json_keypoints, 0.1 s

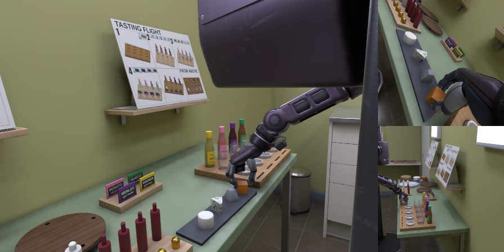R 392 -223 887, 0 0 -100, 58 82 0, 25, tips 13 20 104, 20 57 105, 5 57 105, -8 33 50, -18 33 45. Base. Camera -114 217 1178, 87 -47 -18, -48 -87 -4
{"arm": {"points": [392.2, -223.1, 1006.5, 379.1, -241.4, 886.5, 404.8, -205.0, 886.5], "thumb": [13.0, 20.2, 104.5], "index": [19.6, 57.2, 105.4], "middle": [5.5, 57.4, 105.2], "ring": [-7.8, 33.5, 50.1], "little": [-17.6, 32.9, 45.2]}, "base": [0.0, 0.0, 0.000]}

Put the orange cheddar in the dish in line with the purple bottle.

{"arm": {"points": [395.3, -227.0, 1024.1, 385.6, -238.6, 904.1, 404.4, -215.3, 904.1], "thumb": [13.8, 32.6, 101.8], "index": [18.9, 50.9, 103.7], "middle": [5.2, 51.9, 103.5], "ring": [-8.3, 33.5, 48.9], "little": [-17.7, 33.9, 43.5]}, "base": [0.0, 0.1, 0.000]}
